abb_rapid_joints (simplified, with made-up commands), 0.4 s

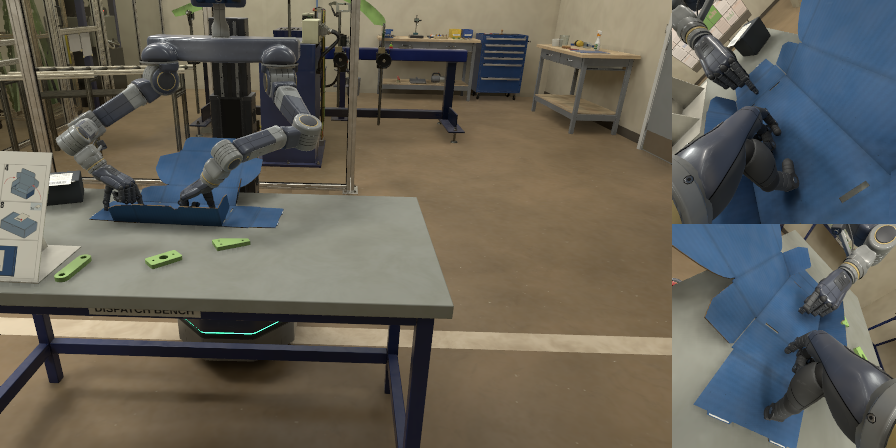R joints 52 62 -76 72 95 -82 -74, 498 -218 16, 0 0 -100, 4 100 0, 64, tips 12 -9 123, 16 97 126, 6 44 75, -9 41 66, -21 39 59. L joints 19 67 -81 58 102 -72 -68, 508 7 -2, -6 1 -100, 19 98 0, 25, tips 17 -19 106, 17 -75 107, 6 -44 74, -10 -40 66, -21 -39 60. Torso joints 498. Base. Camera 1939 431 601, -92 -1 -40, -2 100 2
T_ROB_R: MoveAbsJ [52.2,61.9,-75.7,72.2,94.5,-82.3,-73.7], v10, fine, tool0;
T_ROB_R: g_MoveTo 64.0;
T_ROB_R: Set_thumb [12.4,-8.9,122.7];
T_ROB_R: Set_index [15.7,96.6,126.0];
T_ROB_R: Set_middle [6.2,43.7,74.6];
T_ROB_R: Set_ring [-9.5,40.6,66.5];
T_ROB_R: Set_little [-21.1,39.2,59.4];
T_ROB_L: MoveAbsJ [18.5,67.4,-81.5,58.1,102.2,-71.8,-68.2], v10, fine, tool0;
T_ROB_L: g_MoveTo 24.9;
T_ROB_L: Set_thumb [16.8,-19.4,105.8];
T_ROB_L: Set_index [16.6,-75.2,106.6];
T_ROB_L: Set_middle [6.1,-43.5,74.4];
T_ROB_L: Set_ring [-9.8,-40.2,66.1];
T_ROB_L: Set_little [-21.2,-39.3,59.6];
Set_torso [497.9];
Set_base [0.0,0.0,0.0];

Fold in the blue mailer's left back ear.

T_ROB_R: MoveAbsJ [51.7,63.4,-74.4,72.6,95.2,-84.0,-72.5], v40, fine, tool0;
T_ROB_R: g_MoveTo 70.7;
T_ROB_R: Set_thumb [14.2,-11.8,122.9];
T_ROB_R: Set_index [15.2,105.0,124.0];
T_ROB_R: Set_middle [6.3,43.6,75.1];
T_ROB_R: Set_little [-20.7,38.5,59.7];
T_ROB_L: MoveAbsJ [18.0,66.1,-81.7,56.4,102.3,-71.4,-70.1], v20, fine, tool0;
T_ROB_L: g_MoveTo 26.7;
T_ROB_L: Set_thumb [15.4,-17.4,106.8];
T_ROB_L: Set_index [16.5,-75.2,107.8];
T_ROB_L: Set_middle [6.1,-43.8,74.9];
T_ROB_L: Set_ring [-9.9,-40.1,66.6];
T_ROB_L: Set_little [-20.6,-39.3,59.6];
Set_torso [496.3];
Set_base [0.0,-0.1,0.0];
